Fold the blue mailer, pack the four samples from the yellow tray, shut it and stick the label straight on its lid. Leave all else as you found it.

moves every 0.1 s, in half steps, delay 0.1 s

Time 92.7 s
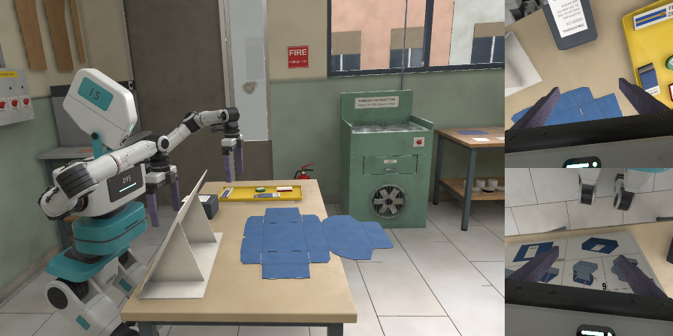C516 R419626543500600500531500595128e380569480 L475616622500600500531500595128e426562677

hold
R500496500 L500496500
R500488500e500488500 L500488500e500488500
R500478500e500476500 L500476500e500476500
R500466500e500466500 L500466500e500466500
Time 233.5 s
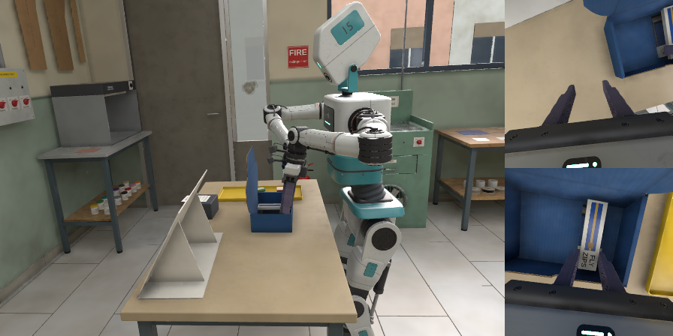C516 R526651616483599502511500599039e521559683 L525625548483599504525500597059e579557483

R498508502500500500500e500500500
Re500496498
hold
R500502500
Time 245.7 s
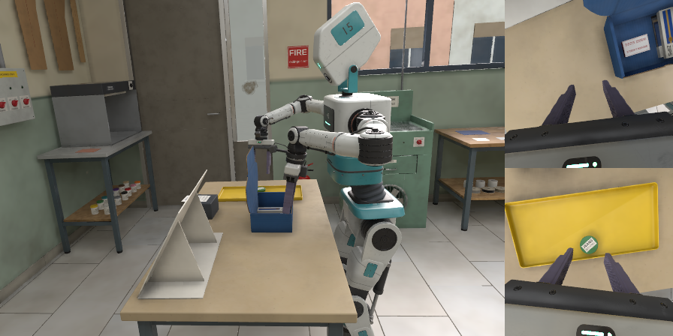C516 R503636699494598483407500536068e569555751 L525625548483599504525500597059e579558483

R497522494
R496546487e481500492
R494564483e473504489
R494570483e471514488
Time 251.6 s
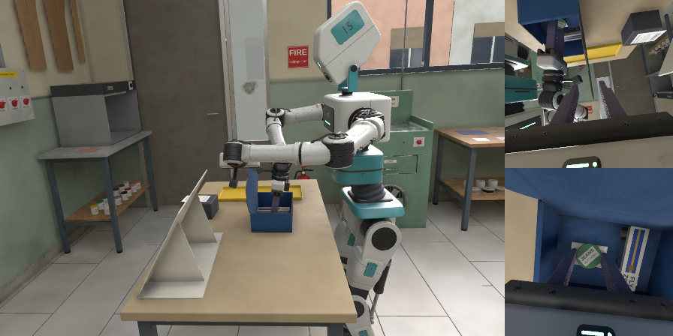C516 R514654593483598502511500599054e523560662 L491592571510542590401501511044e557561493

R500496500
R500480500
R500460500
R502436500
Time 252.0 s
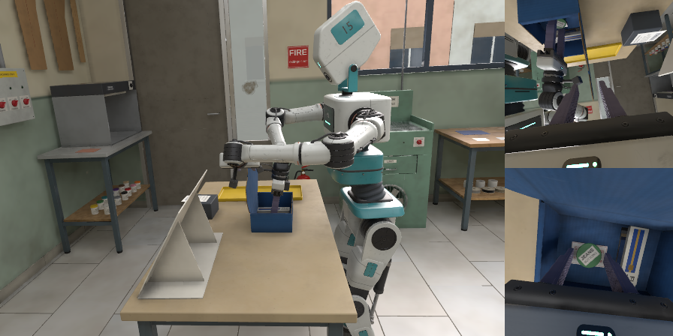C516 R514652593483598502511500599066e523559662 L491592571510542590401501511044e557561493

R504416500e501444510
R504406500e503444510 Le500496502
R507412507498500500494e502450520
R515448546490500499500
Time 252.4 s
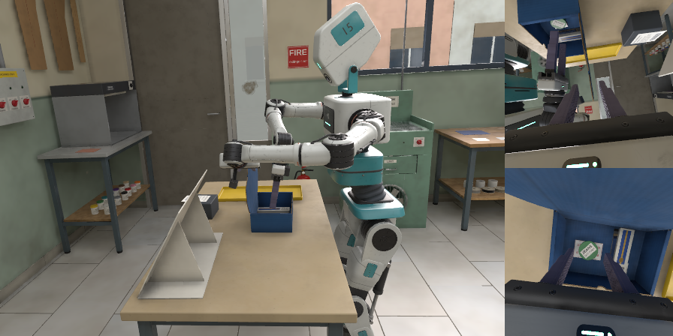C516 R514636593482598502511500599066e523549664 L491592571510542590401501511044e557562493

R523490589480500500500
R529510610476500499500
R533512611476500499494 L500500502
R533510609476500499500
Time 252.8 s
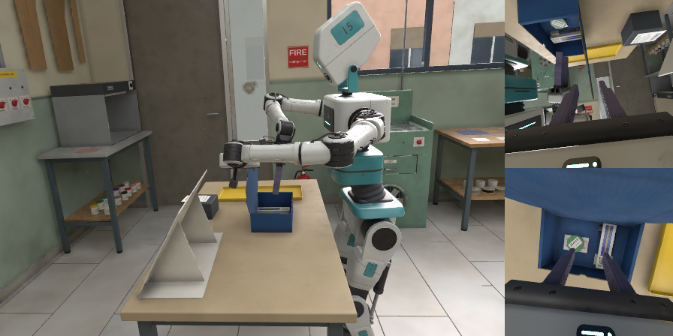C516 R518629606482598491511511599060e522545689 L491592571510542590401501511044e557561493

R533510607476498499494
R529508592480498498500
R522506571484500498494e574514606
R512504538
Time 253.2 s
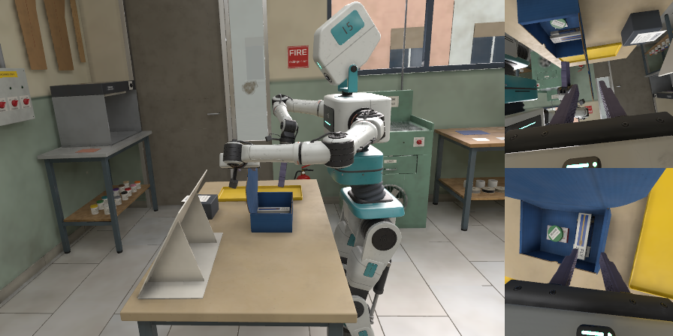C516 R526631631482594471510531595048e536550724 L491592571510542590401501511044e557561493

R503502512498500500494
hold
R498500500502500498494
R500500500
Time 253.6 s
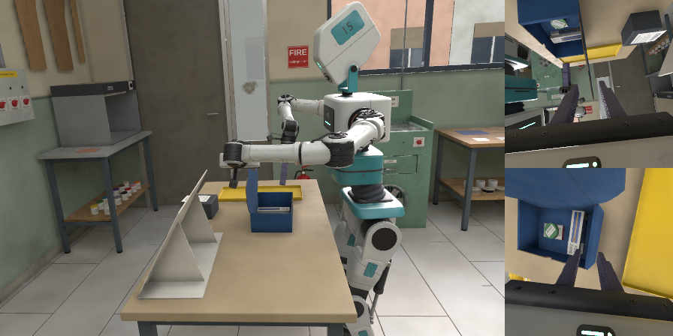C516 R527632636482593467510535593036e542551731 L491592571510542590401501511044e557561493

R500500500500500500494
R500500500
R500500500500500500494
hold
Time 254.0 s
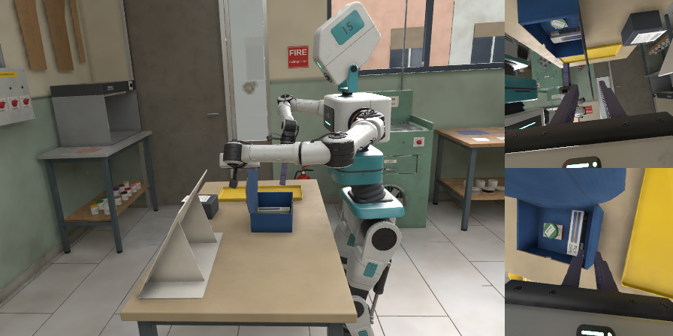C516 R527632636483593467510534593024e541551731 L491592571510542590401501511044e557561493

R500500500500500500494
hold
R500500500500500500496
hold
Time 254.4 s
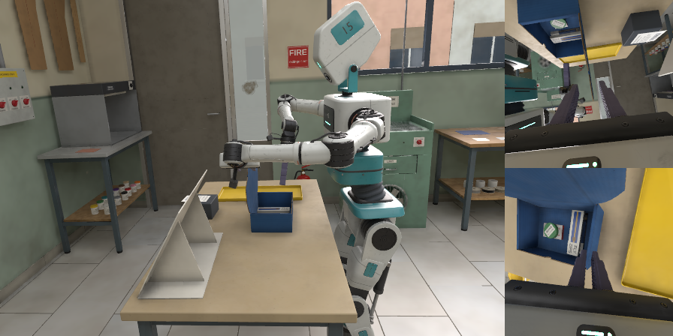C516 R527632636483593468510534593012e541551731 L491592571510542590401501511044e557561493

R500500500500502500495 L500500500500500500485
R500508498 L501500512
R500518496 L503500529
R501528494 L505500545
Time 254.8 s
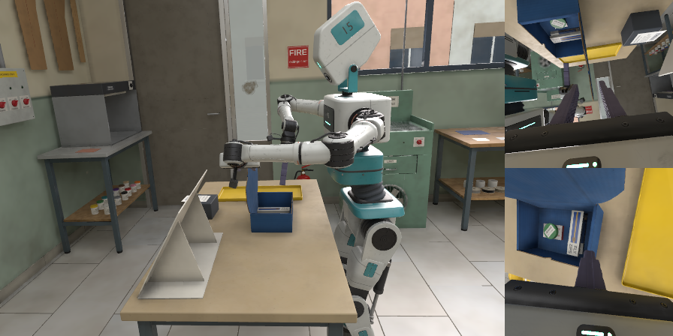C516 R527632636482593468510534593000e541551731 L491592572510542590401501511044e557561493

R501534492 L503500557
R501532492 L503500555
R499522494 L505500545500502500470
R498512498 L503500527
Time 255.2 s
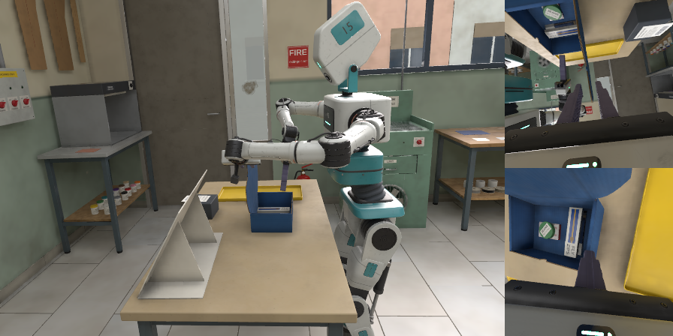C516 R527639634483593468510535593000e539556729 L491592583510542590401501511029e555561495

hold
L498502504
hold
L504502502501498510500
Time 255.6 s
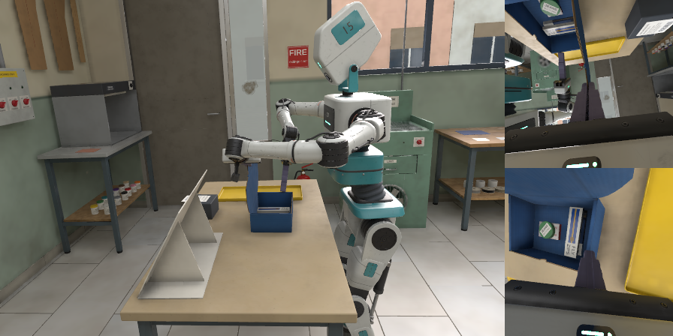C516 R527639634482593467510535593000e539556729 L492591586511542590401501512002e553561496

L508504501503498525500
L512508499505500541500
L514508500508500553500
L516512500507498561500
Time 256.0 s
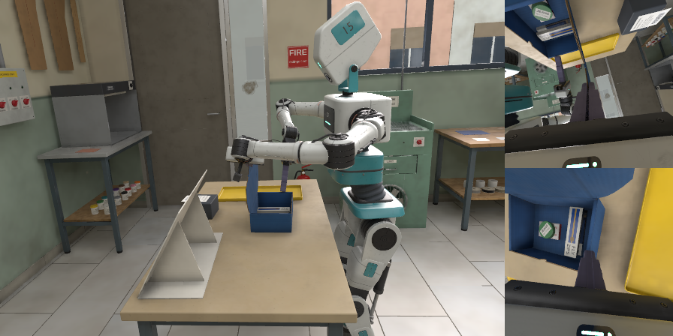C516 R527639634482593467510535593000e539556729 L493592586506542591401488512002e559562492

L514514500506498563500
L512518499506498563500
L510520501507498561500
L510522501507498561500
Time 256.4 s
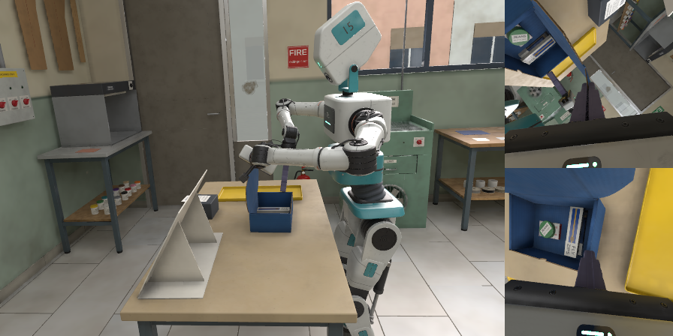C516 R527639634482593467510535593000e539556729 L498593585487534593420441510002e572565486

L510524501507498561500
L508524501507498561500
L506526501505498559500
L504526502505498559500
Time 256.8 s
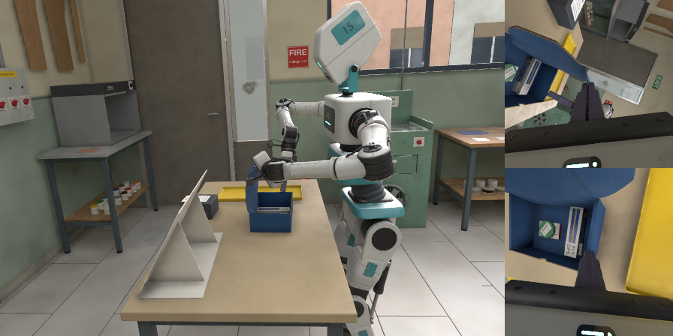C516 R527639634482593467510535593000e539556729 L500596585474519595455411505002e581569484

L502526502505498559500e505528505
L500526502505498559500
L496526503505498559500
L494524503507498559500
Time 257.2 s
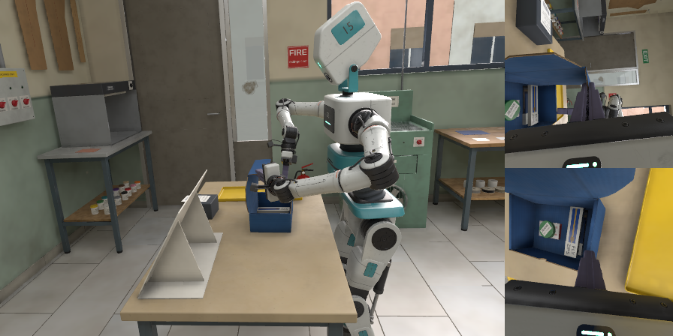C516 R527639634482593467510535593000e539556729 L501600585469503595493400501002e583575485

L494524503507498559500
L492522503505498559500
L487522504505498559500
L487520504506498553500
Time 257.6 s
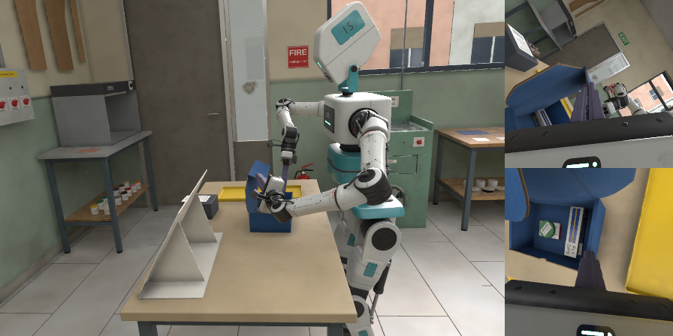C516 R527639634482593467510535593000e539556729 L500605585473482595542410494002e580588490

L490516503505496543500
L494512501503496527500
L496508501501496510528
L498502502497496488500
